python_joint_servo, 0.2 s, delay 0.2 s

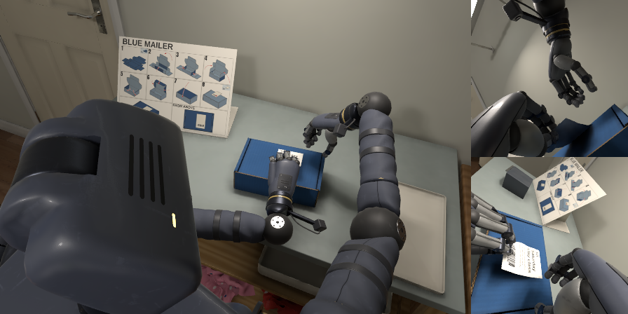R joints 72 13 -37 43 70 -81 -50, 709 -117 938, 1 3 -100, 39 92 3, 39, tips 15 19 124, 21 74 125, 4 74 125, -13 75 121, -28 76 109. L joints 46 -1 -75 80 -55 -87 79, 627 -54 922, 84 29 -47, -49 -1 -87, 0, tips 15 -42 123, 21 -53 125, 4 -53 125, -12 -48 120, -27 -51 109. Torso joints 644. Base. Camera -59 -184 1601, 67 28 -69, 40 -92 1
right.servo_j([1.258, 0.221, -0.642, 0.751, 1.230, -1.419, -0.880])
right.gripper.move(0.039)
right.move_thumb(0.015, 0.019, 0.124)
right.move_index(0.021, 0.074, 0.125)
right.move_middle(0.004, 0.074, 0.125)
right.move_ring(-0.013, 0.075, 0.121)
right.move_little(-0.028, 0.076, 0.109)
left.servo_j([0.796, -0.024, -1.318, 1.392, -0.962, -1.513, 1.375])
left.gripper.move(0.000)
left.move_thumb(0.015, -0.042, 0.123)
left.move_index(0.021, -0.053, 0.125)
left.move_middle(0.004, -0.053, 0.125)
left.move_ring(-0.012, -0.048, 0.120)
left.move_little(-0.027, -0.051, 0.109)
torso.move(0.644)
base.move(0.000, 0.000, 0.000)

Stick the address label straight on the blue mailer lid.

right.servo_j([1.289, 0.119, -0.664, 0.667, 1.257, -1.473, -1.033])
right.gripper.move(0.040)
right.move_index(0.021, 0.073, 0.126)
left.servo_j([0.802, -0.016, -1.316, 1.410, -0.898, -1.509, 1.351])
left.move_thumb(0.016, -0.054, 0.119)
left.move_index(0.020, -0.045, 0.121)
left.move_middle(0.004, -0.048, 0.122)
